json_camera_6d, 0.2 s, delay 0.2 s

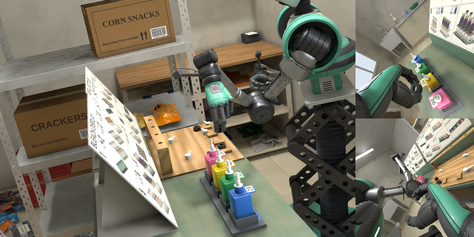R 372 -140 1716, 44 25 -86, -88 31 -36, 51, tips 15 14 124, 24 80 126, 6 80 125, -10 40 66, -21 39 60. L 126 25 1313, 18 93 33, -17 -31 94, 26, tips 15 -24 124, 24 -64 125, 6 -66 126, -10 -43 56, -22 -42 51. Base. Camera 707, -17 -92 -34
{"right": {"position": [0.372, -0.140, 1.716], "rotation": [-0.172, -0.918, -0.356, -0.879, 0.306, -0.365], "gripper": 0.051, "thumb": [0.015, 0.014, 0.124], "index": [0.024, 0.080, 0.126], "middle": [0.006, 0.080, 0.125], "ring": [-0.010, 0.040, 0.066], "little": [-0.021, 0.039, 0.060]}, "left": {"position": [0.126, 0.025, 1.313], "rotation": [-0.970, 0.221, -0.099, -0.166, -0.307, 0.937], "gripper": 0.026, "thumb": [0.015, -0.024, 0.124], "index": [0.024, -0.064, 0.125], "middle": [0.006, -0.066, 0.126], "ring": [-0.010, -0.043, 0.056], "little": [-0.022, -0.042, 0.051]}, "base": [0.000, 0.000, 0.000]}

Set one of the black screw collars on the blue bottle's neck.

{"right": {"position": [0.372, -0.140, 1.716], "rotation": [-0.172, -0.918, -0.357, -0.879, 0.306, -0.365], "gripper": 0.051, "thumb": [0.015, 0.013, 0.124], "index": [0.024, 0.080, 0.126], "middle": [0.006, 0.079, 0.125], "ring": [-0.010, 0.040, 0.066], "little": [-0.021, 0.039, 0.060]}, "left": {"position": [0.140, 0.067, 1.199], "rotation": [-0.847, 0.311, -0.431, -0.501, -0.198, 0.842], "gripper": 0.011, "thumb": [0.016, -0.036, 0.121], "index": [0.023, -0.058, 0.123], "middle": [0.006, -0.059, 0.123], "ring": [-0.010, -0.042, 0.056], "little": [-0.021, -0.042, 0.051]}, "base": [0.000, 0.000, 0.000]}
